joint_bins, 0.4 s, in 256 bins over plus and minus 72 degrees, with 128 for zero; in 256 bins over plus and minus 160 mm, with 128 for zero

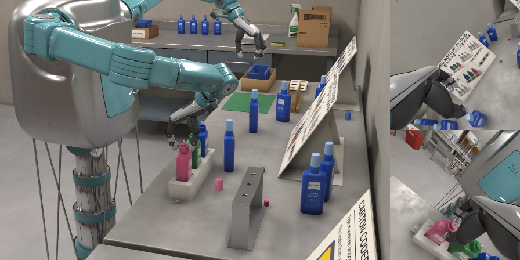R joints 86 24 -102 83 118 -93 -119, 370 -127 147, -1 0 -100, -100 7 1, 32, tips 15 23 125, 21 70 126, 4 70 125. L joints -18 109 17 112 95 -43 17, 454 381 309, 0 0 -100, -97 26 0, 48, tips 15 -15 124, 21 -78 125, 4 -78 125. Torso joints 437. Base. Camera 761 -1314 649, -27 90 -34, 96 29 -1

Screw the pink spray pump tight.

128 128 128 128 128 128 128 58 128 130 128 127 124 127 128 121 128 128 128 128 128 128 128 128 128 128 128 128 128 128 128 128 128 128 128 128 128 128
